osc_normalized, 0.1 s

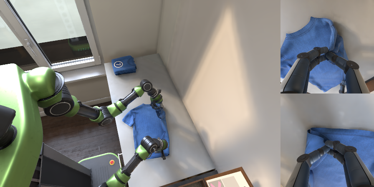R 552 14 831, 11 1 -99, -99 -2 -11, 0, tips 0 -2 140, 12 3 144, -12 3 144. L 612 298 891, 9 -12 -99, 73 -67 15, 0, tips 0 4 141, 12 -6 145, -12 -7 144. Base. Camera 342 -212 1925, 15 54 -83, 97 -25 1

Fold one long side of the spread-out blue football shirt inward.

[0.002, -0.017, 0.000, -0.005, -0.014, 0.009, 1.00, 0.000, 0.000, 0.000, 0.000, 0.000, 0.000, 0.000, 0.000, 0.000, -0.042, 0.005, -0.022, -0.011, -0.011, -0.022, 1.00, 0.000, 0.000, 0.000, 0.000, 0.000, 0.000, 0.000, 0.000, 0.000, 0.000, 0.000, 0.000]
